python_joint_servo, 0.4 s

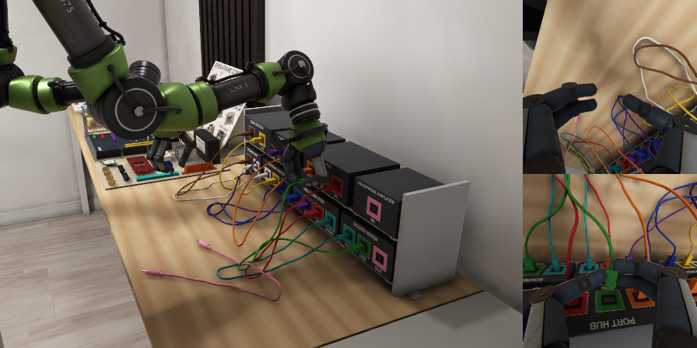R joints -11 18 81 -32 -96 -91, 591 -163 920, 4 15 -99, -15 98 14, 8, tips 0 -12 126, 12 12 130, -12 14 130. L joints -31 -16 115 -34 -77 -118, 383 110 896, 2 -3 -100, 87 49 0, 32, tips 0 25 130, 12 -24 131, -12 -24 131. Torso joints 736. Base. Camera 114 -978 1305, 39 85 -36, 91 -42 0
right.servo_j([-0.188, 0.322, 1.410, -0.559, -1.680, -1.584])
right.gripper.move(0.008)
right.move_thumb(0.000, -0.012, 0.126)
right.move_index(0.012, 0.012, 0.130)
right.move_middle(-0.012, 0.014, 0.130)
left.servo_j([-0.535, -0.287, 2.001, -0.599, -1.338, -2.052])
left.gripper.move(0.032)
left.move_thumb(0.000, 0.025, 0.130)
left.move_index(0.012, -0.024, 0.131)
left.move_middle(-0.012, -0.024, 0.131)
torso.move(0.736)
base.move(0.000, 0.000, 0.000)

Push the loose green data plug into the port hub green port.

right.servo_j([-0.180, 0.364, 1.349, -0.553, -1.672, -1.577])
right.gripper.move(0.000)
right.move_thumb(0.000, -0.004, 0.121)
right.move_index(0.012, 0.005, 0.125)
right.move_middle(-0.012, 0.005, 0.126)
